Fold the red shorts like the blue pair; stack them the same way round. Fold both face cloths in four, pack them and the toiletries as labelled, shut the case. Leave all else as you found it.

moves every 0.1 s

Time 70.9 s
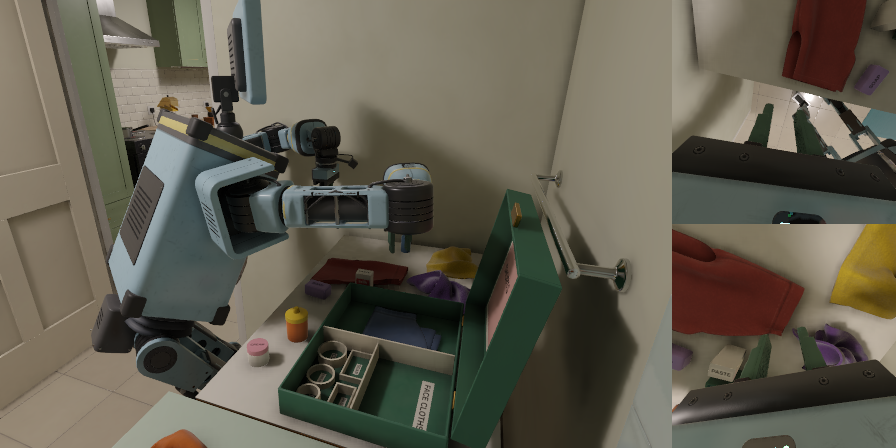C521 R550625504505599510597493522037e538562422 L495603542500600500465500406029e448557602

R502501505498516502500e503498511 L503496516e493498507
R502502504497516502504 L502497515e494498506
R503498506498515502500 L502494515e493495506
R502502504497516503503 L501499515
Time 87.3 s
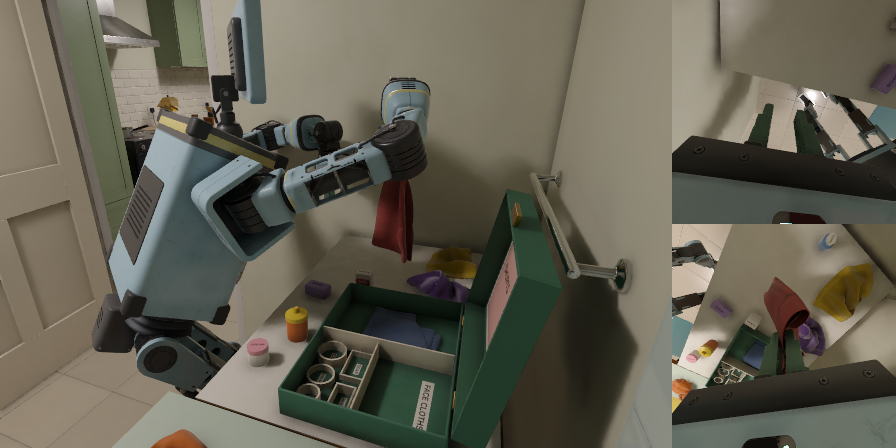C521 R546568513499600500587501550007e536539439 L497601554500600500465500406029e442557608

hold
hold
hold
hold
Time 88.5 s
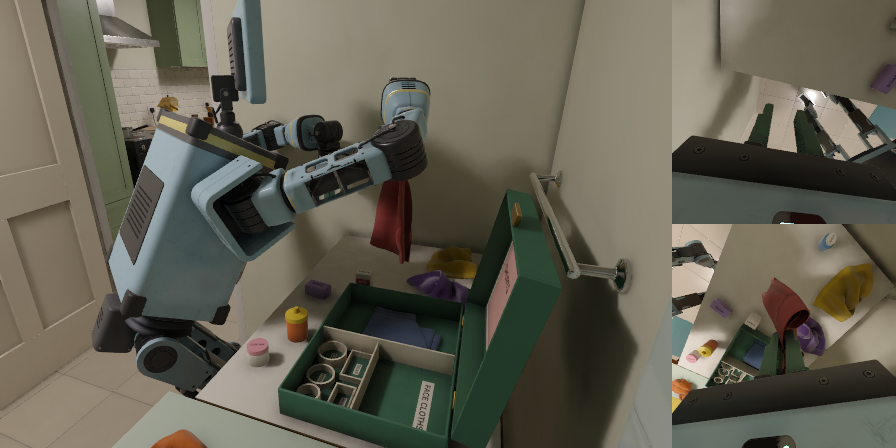C521 R546568513499600500587501550007e536539439 L497601554500600500465500406029e442557608

hold
R500496487500493499500e498497488
R500493474500487498500e494491475
R500492469500486497500e494494472
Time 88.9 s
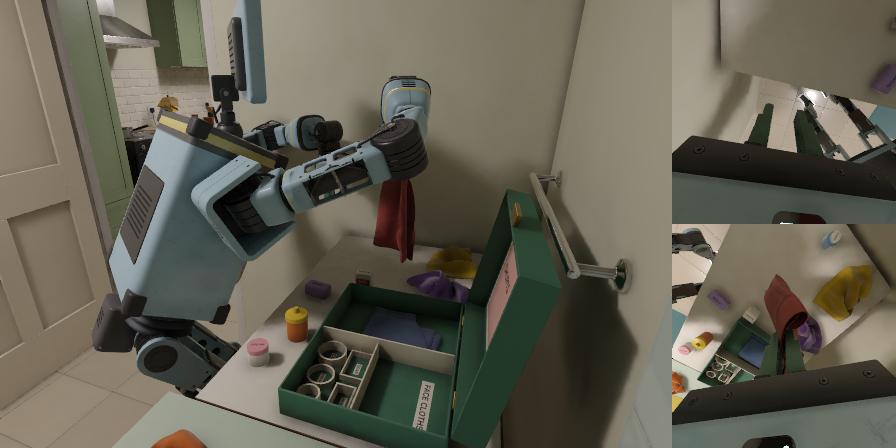C521 R546567507501600500582499558007e534537434 L497601554500600500465500406029e442557608

R499492470499486498500e495500474
R499494471499486498500
R499495470499486498500
R499496470499486498500
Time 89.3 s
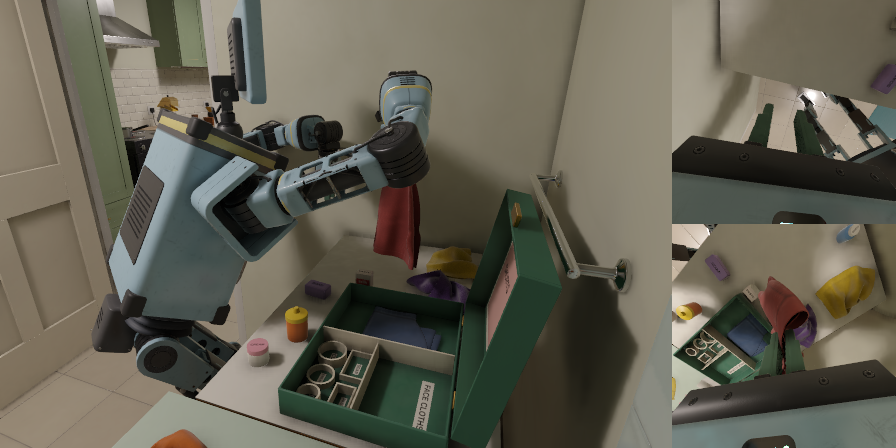C521 R546564494504600500568497574007e532539422 L497601554500600500465500406029e442557608

R498498469500486498500
R497500468501488499500
R496500467501492500500
R495501465501493501500
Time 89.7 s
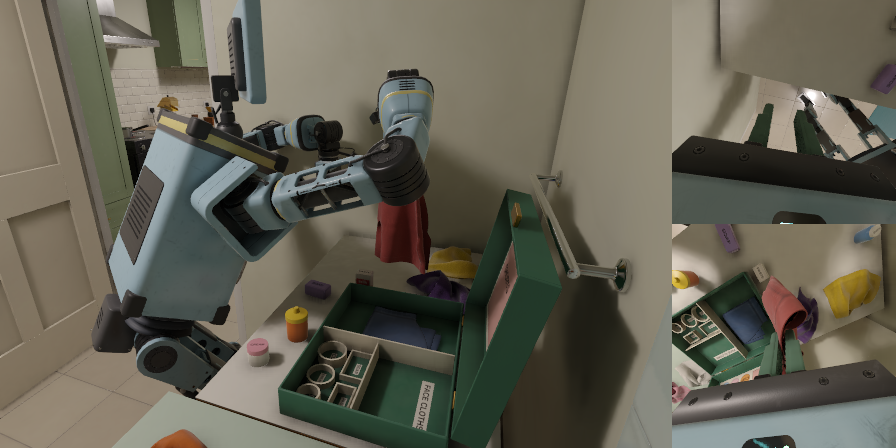C521 R545564480506600502554495584007e530543410 L497601554500600500465500406029e442557608

R495502463502493501500
R495502462502493501500e484513467
R495503464501493501500e482511468
R494504468501493501500e483509474
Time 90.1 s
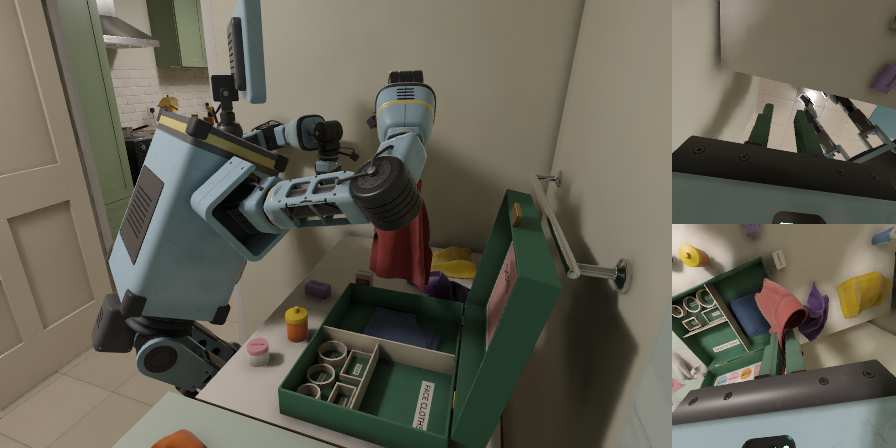C521 R542565463504600505544494589006e523549396 L497601554500600500465500406029e442556608

R495505473502493501500e483510476
R496505480502493500500e487510482
R497506486501494500500e492511488
R498508492e494507492
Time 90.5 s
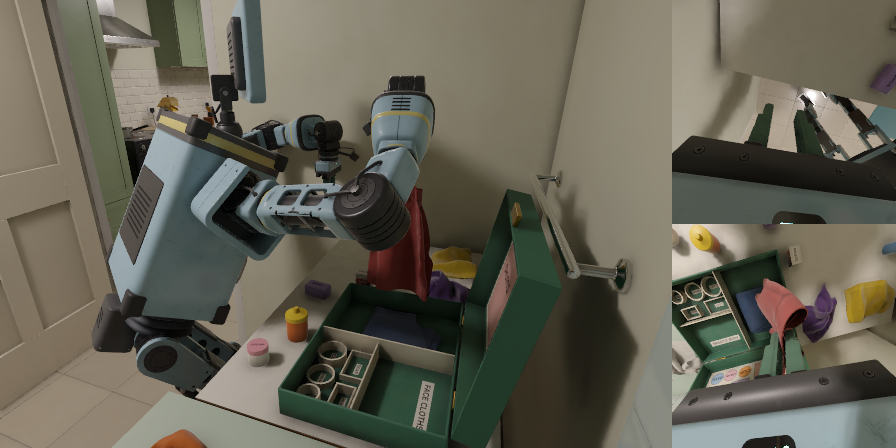C521 R541567454503600508535491593006e517554387 L497601554500600500465500406029e442556608

R499511496500499501500e496509493
R499514497e497511494
R499519498e497512494
R499522499
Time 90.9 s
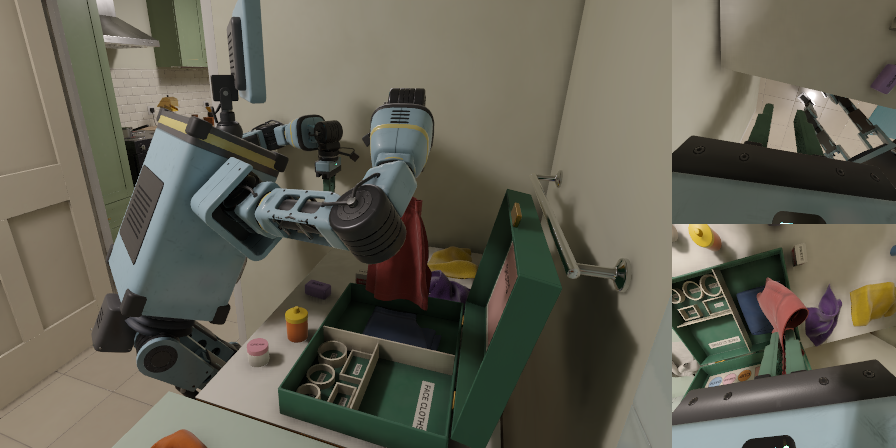C521 R540574452502600508534491594006e516558385 L497601554500600500465500406029e442556608

R499521499
R500513500
R500504500
hold
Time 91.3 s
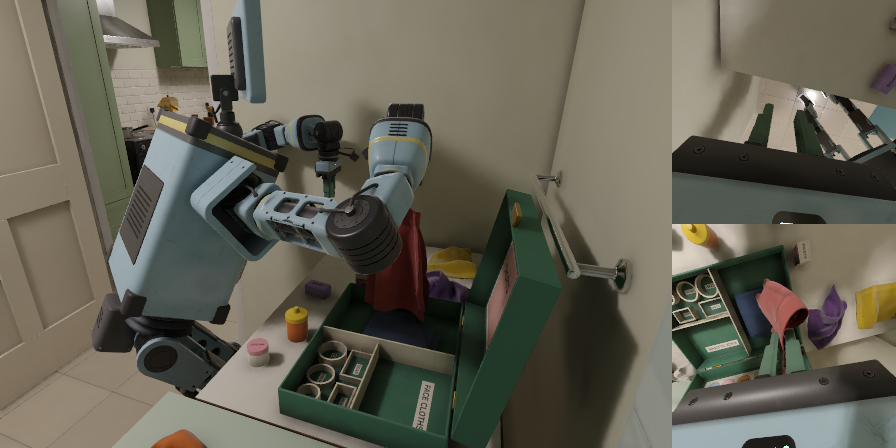C521 R540580452502600508534492594006e514561383 L497601554500600500465500406029e442556608

hold
hold
hold
hold
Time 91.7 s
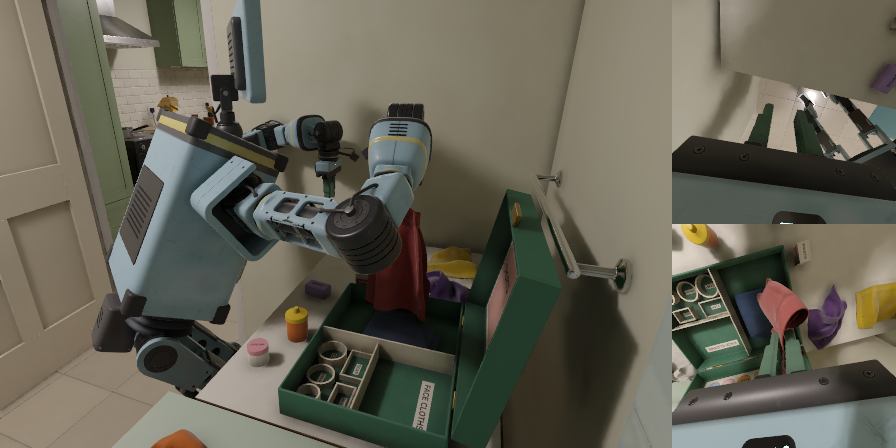C521 R540580452502600508534492594006e514561383 L497601554500600500465500406029e442556608

hold
hold
hold
hold
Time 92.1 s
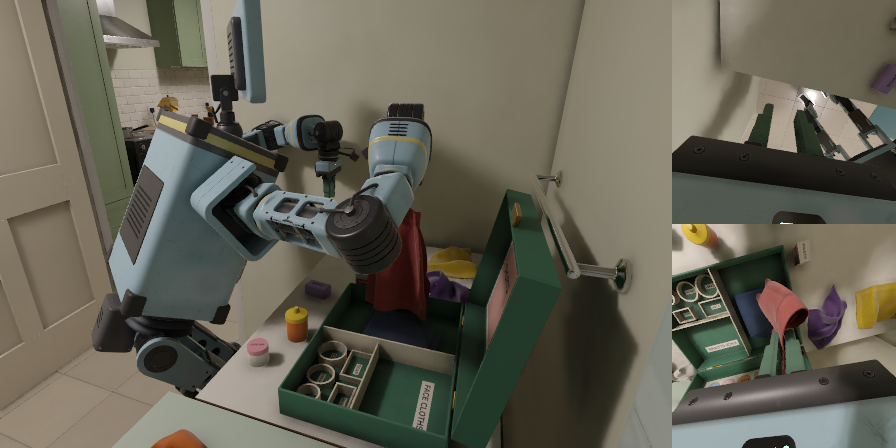C521 R540580452502600508534492594006e514561383 L497601554500600500465500406029e442556608

hold
hold
hold
hold
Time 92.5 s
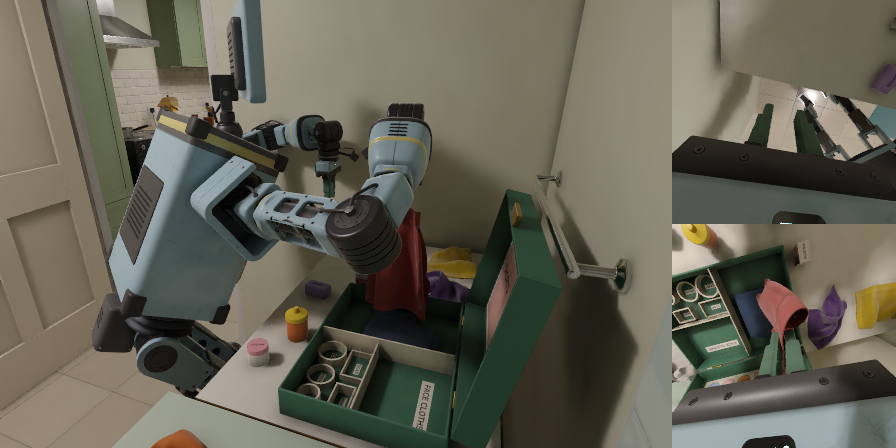C521 R540580452502600508534492594006e514561383 L497601554500600500465500406029e442556608

hold
hold
R501507499501500499500
R503514499502500499500
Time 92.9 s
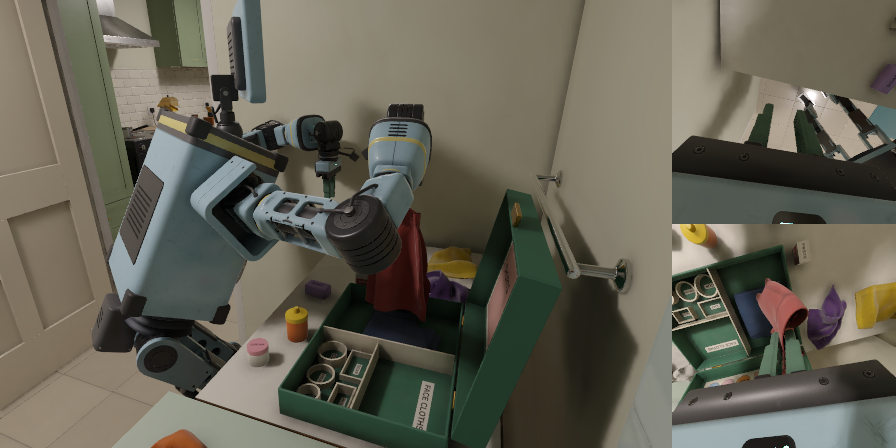C521 R540581452503600509534491593006e514562382 L497601554500600500465500406029e442556608

R503517498502500499500
R502516497502500499500
R500516497502500499500
R500515496503500499500
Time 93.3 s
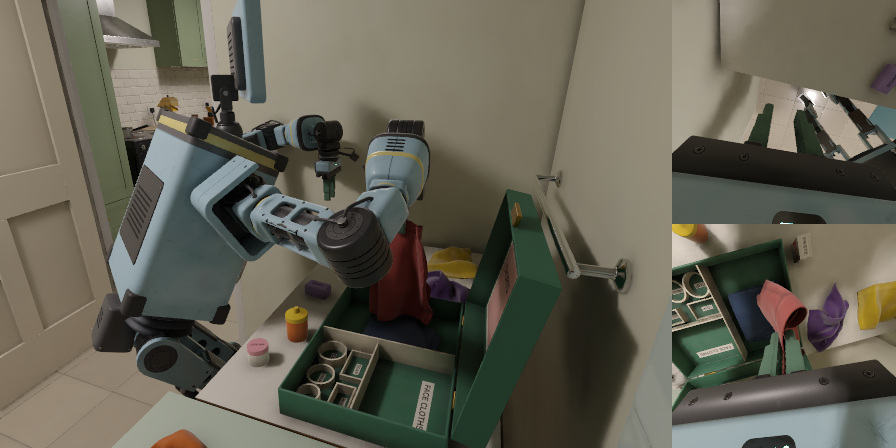C521 R541588451504599512534488593006e510565379 L497601554500600500465500406029e442556608

R499514493503500499500
R497514490503500499500
R495513486503500499500
R493513481503500499500
